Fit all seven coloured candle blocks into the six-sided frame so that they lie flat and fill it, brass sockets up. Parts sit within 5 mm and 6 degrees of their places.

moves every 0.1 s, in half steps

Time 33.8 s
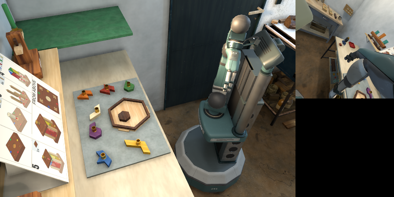C546 R589675449500600500467500406096t515488623i523605624m506606625e613692531

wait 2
Ri501500500
Ri502500500m501500500
Rm502500500
Rm502500500
hold
Ri501500500
hold
Rt500501500i500499500m500499500
R488502500500514494500t500511501i500485501m500488500
R468504501498536484500t500512501i500485501
R454506501499552476500t500515501i500487500m500488500
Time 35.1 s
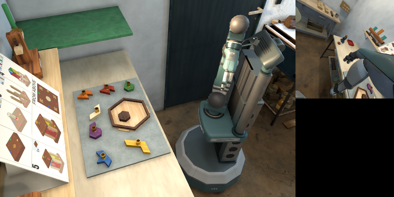C546 R587676449505600499457502410083t515497624i524593626m506597625e614692530

R448508503497556476500t500513500i500489500m500488500
R448508505497554478500t500512500i500488500m500488500
R450506509497552480500t500512500i500488500m500488500
R450506509497552480500t500512500i500488500m500488500
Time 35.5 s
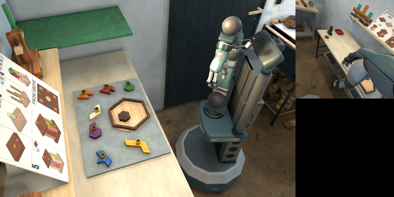C546 R577677449521597491427510433055t515511624i524579625m506583625e615691526

R448506511495552480500t500510500i500490500m500488500
R448504513495550482500t500509500i500495500m500493500
R448504517494548484500t500502500i500497500m500495500
R447506519494548484500t500503500m500496500
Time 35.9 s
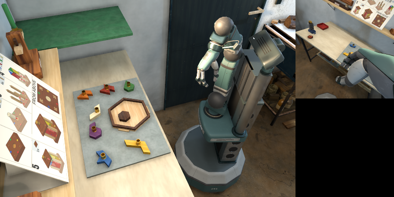C546 R568678450529593478409519462034t515522625i524570625m506572625e614691523

R447506521495550482500i500498500m500498500
R447506521494550484500t500507499i500496499m500497499
R447506523494550484500t500503500i500498500
R447506529492550486500t500501500i500501500m501500500
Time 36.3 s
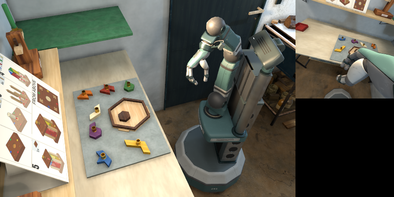C546 R558679453530588464405531495026t515526624i524567625m506569625e613691520

R445508530492552486500t500498500
R445508536492554484500
R441508540492558484500
R435508548490566484500
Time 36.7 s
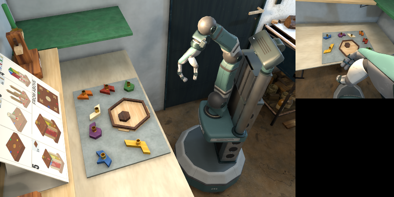C546 R546680459523582448414542529030t515525624i524569625m507569625e612690517

R430510558489572482500
R432512566488574484500
R436512570488574484500
R440512576488574486500
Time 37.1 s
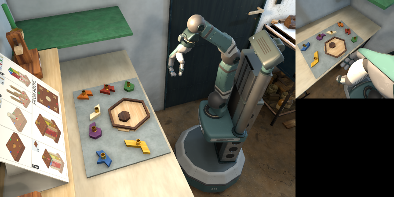C546 R532682470501575434445555562030t515524624i524569625m507569625e609690515

R440512580488574486500
R450512579490568488500
R460512569492558490500
R475506549494538494500
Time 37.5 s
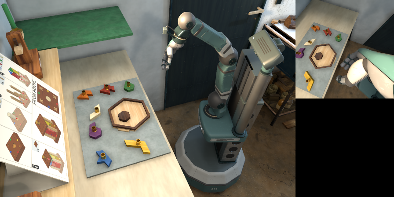C546 R521684484476571434484564575030t515524624i524569625m507569625e606690514

R487502526498518498500
hold
hold
hold
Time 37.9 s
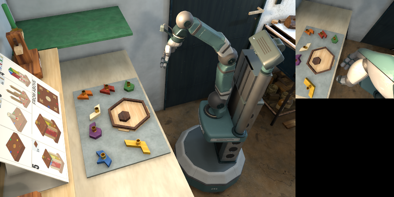C546 R520685487472571435490565575030t515524624i524569625m507569625e605690514

hold
hold
R500494502
R500486500e498486500
R500476500e500472500
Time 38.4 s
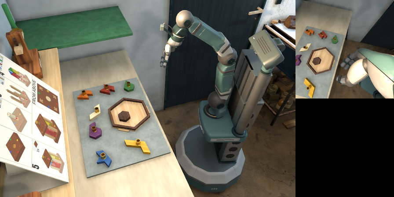C546 R520683487472571435490565575030t515524624i524569625m507569625e604690514

R500466500e504460500
R500458500e500458500
R500450500e492456498
R500448500e490458498
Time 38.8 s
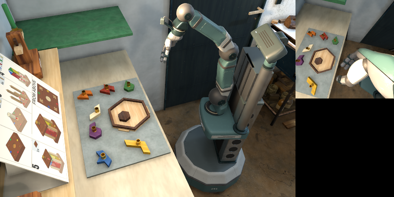C546 R520675487472571435490565575030t515524624i524569625m507569625e604681514

R500452500e494458498
R500458500e498458500
R500458500e498458500
R500460500e500458500
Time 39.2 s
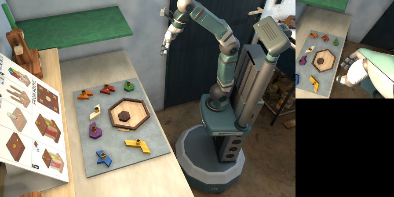C546 R520665487472571435490565575030t515524624i524569625m507569625e603673513

R500458500e498458500
R500458500e500458500
R500460500e502456500
R500458500e500456500
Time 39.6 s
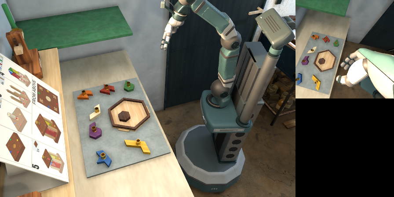C546 R519657487472571435490565575030t515524624i524569625m507569625e603664513

R500458500e500456500
R500456500e498456500
R500458500e500456500
R500456500e498456500
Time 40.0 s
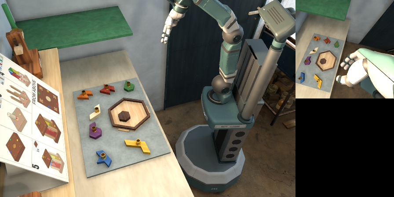C546 R520648487472571435490565575030t515524624i524569625m507569625e603655513

R500460500e502456500
R500460500e500458500
R500458500e498458500
R500458500e498458500
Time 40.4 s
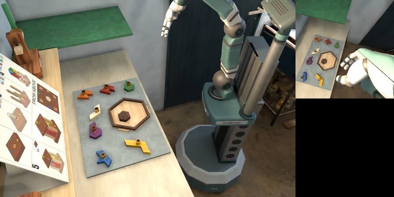C546 R520639487472571435490565575030t515524624i524569625m507569625e603647513

R500460500e500458500
R500460500e500458500
R500460500e502458500
R500458500e500458500
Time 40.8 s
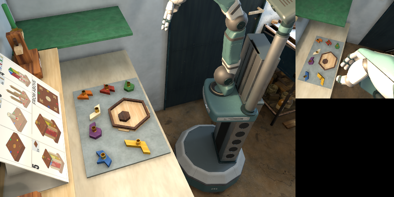C546 R519631487472571435490565575030t515524624i524569625m507569625e603638514

R500458500e500458500
R500464500e504458500
R500472500e512458502
R502482500e510470502
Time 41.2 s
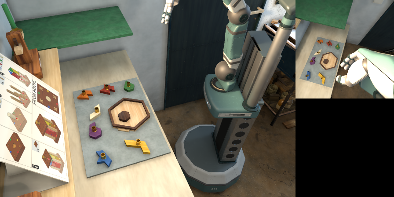C546 R519623487472571435490565575030t515524624i524569625m507569625e604629514

hold
hold
hold
hold
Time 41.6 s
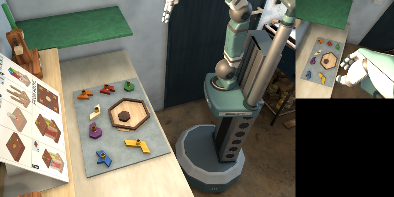C546 R520622487472571435490565575030t515524624i524569625m507569625e605628514

hold
B504500500
B516500500
B532500500
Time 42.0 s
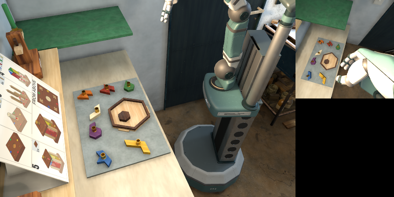C546 R517622487471571435490565575030t515524624i524569625m507569625e603628514

B546500500
B554500500
B554500500
B546500500
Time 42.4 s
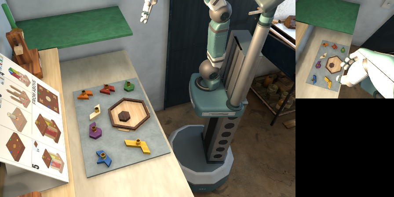C546 R494622487472571435490565575030t515524624i524569625m507569625e582628513

B532500500
R506496500500500500500 B515500500
hold
hold
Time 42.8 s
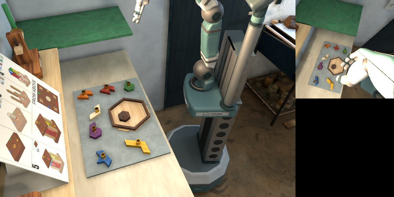C546 R489622486472571435490565575030t515524624i524569625m507569625e573628513

hold
hold
hold
R502500500
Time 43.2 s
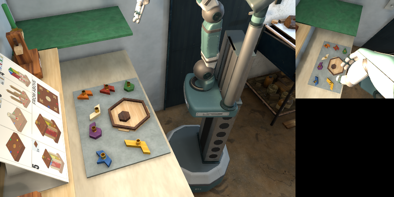C546 R489622486472571435491565575030t515524624i524569625m507569625e574628513

hold
hold
hold
R498524486504486502500
R497552472506470502500
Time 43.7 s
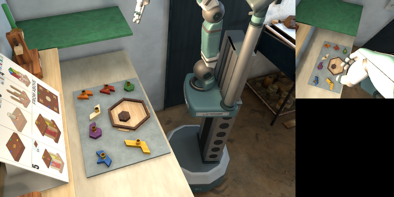C546 R488624485474571435488565575030t515524624i524569625m507569625e575628513

R497578456510456504500
R495590448512446504500
R496600442512442504500
R494602440512440506500
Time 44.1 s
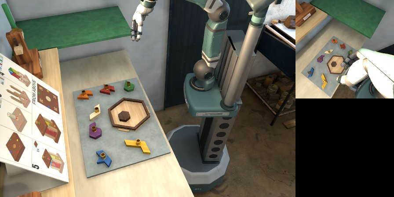C546 R488642475495576435460558571030t515524624i524569625m507569625e581628515

R496602440512440506500
R496602438512438508500
R496604438512440508500
R496604436512440508500
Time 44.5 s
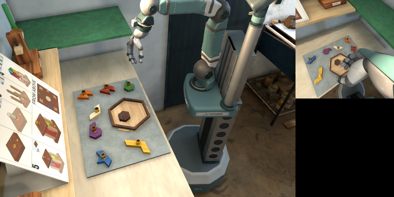C546 R488664463518582445430550552030t515524624i524569625m507569625e581628515

R496602436512440508500
R496602434512440508500
R498602434512440508500
R500604434512440510500
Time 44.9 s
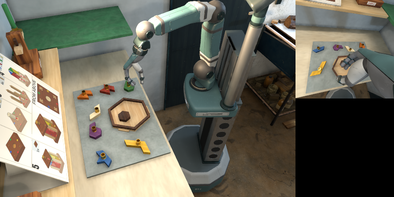C546 R488685451533587464412542521030t515524624i524569625m507569625e574628512

R500604434512440510500
R500604434512440510500
R500604434512442510500
R500604434510442510500
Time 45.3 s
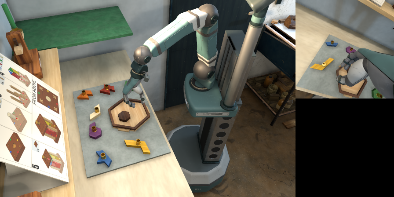C546 R488707439537592487408536485030t515524624i524569625m507569625e565629505

R502602432510442512500
R502604432510442512500
R504604434510442512500
R504600436510444512500
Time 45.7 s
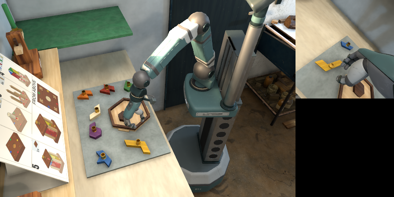C546 R488728427531595509418531451030t515524624i524569625m507569625e554634493

R504586444508452510500
R503568456506462508500
R503538476502478506500
R500514490
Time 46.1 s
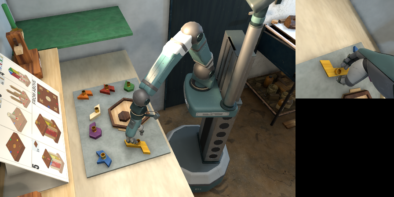C546 R488742418521595521433530432030t515524624i524569625m507569625e548639484

hold
hold
R498516500
R496532502500502500500
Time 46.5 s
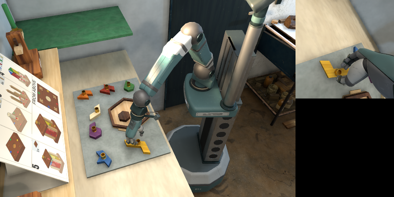C546 R488743418520596521433529432030t515524624i524569625m507569625e547639484

R496538502
R498534500
R502520500
hold
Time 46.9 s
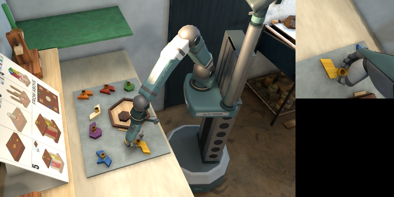C546 R487750418521596521432529432030t515524624i524569625m507569625e545641481

hold
hold
Rt500504500i500495500m499495500
hold
Rt500504500i500495500m500495500
